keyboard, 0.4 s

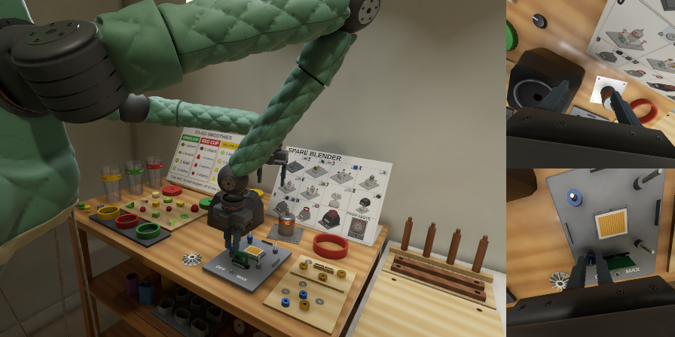R -47 470 774, 0 100 0, 83 0 -56, 19. L 80 358 1049, 0 100 1, 95 0 -33, 78. Base. Camera 524, 1 28 96, 100 -3 0

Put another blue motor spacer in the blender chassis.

R> f9 x6
